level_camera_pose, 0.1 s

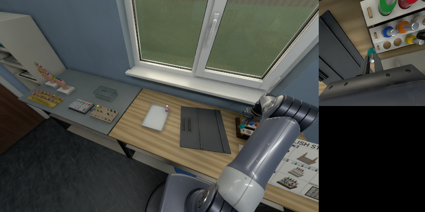R 593 674 438, 0 100 1, 94 1 -35, 14. Base. Camera 810, 0 75 66, 100 0 0
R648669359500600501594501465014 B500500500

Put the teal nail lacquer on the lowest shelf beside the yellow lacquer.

R661669354500600501594500465009
